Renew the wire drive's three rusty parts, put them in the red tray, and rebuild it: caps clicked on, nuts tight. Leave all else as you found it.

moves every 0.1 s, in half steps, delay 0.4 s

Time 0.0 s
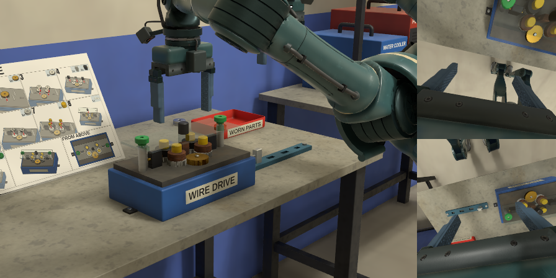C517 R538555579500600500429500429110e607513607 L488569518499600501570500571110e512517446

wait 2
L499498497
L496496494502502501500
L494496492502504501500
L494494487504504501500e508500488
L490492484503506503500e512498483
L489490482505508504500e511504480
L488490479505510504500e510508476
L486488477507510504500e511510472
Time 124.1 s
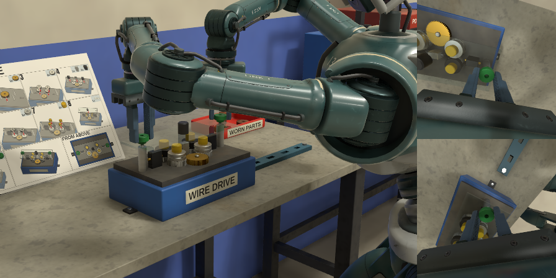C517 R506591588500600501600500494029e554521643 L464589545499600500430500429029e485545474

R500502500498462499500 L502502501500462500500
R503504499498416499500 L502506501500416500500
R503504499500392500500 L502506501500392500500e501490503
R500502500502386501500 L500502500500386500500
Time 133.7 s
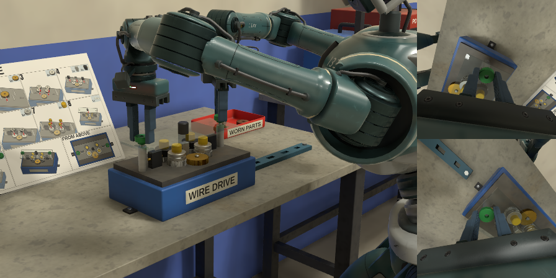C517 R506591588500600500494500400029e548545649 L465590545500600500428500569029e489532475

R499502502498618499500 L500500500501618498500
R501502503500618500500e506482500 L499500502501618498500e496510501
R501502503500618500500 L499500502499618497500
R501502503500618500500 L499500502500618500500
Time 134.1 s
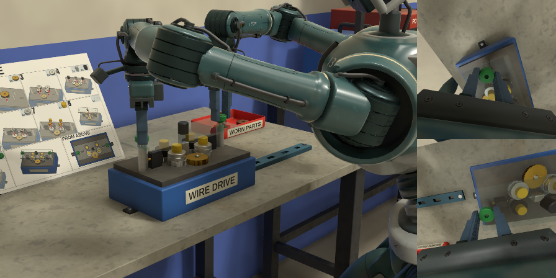C517 R506591587500600500419500442029e549541648 L465590545500600500508500600029e488536474

R503502503500618500500e507482498 L499500502500618500500e498512499
R503502503500618500500 L499500502501616498500
R503502503501618498500 L501500503501618498500e498510499
R504502501501616498500 L501500503501618498500
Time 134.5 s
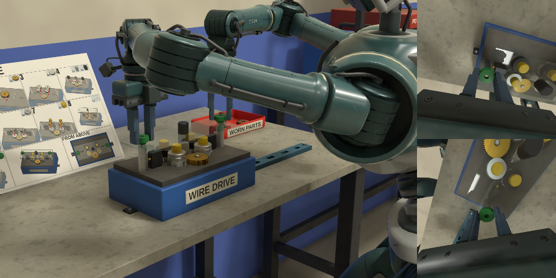C517 R506591587500600500404500528029e550538648 L465590545500600500583500555028e487539473

R506502502501618498500 L501500503501618498500
R506502502499618497500e508476496 L501500503501616498500e497508501
R506502502499618497500 L503500503501618498500
R506502500499618497500 L503500503501618496500
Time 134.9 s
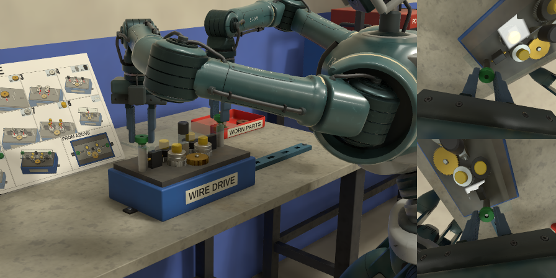C517 R505591587499600500462500592029e551534647 L465590545499600500595501470028e486541473

R506502500498616499500 L503500503499618496500e499508504
R504502499498616499500 L503500503499618497500
R504502499498618499500e509474492 L503500503500618500500
R504502499498618499500 L503500503500618500500
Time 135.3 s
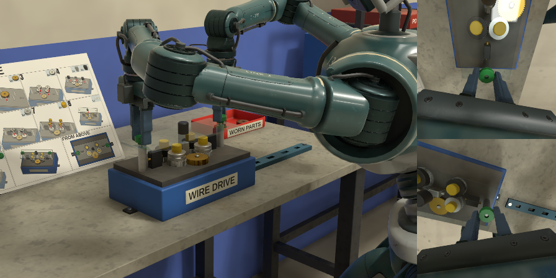C517 R505591588499600501549500587029e552529646 L464590545499600501536501407028e486544473

R504502499498614499500 L504500501499616497500e499506504
R503502499498576499500 L504500501499578497500
R503502499500530500500 L504500501500530500500
hold
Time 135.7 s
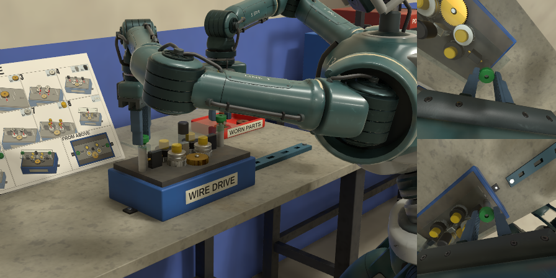C517 R506591588500600501599500517028e554524644 L465590545500600500450500413028e485546473

hold
R500500500500500500500
hold
hold
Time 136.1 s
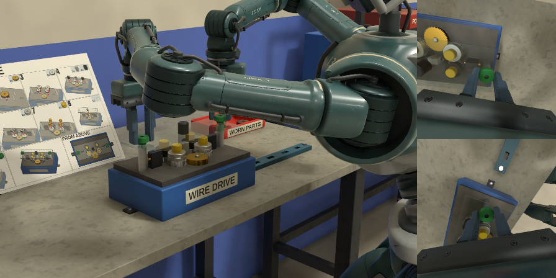C517 R506591588500600500598500482029e555522643 L465590545500600500423500436028e485546473

hold
R500500500500500500510 L502500501500500500510
R500500500500500500509 L502500501500500500509
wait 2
R500500500500498500500
R501500498500468500500 L500500500500468500500
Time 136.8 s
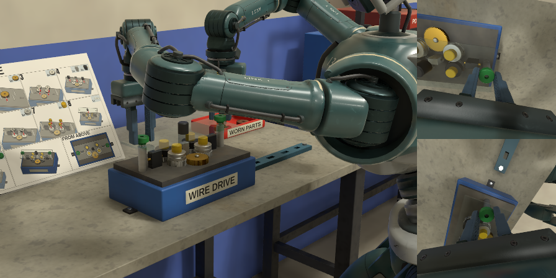C517 R506591588500600500598500481035e554522643 L465590545500600500423500436038e485546473

R503502499500420500500 L500500500500420500500
R502502501500390500500 L500500500500390500500e501490503
R500502500500382500500 L500500500500384500500
R500500500500382500500e494520506 L500500500500384500500
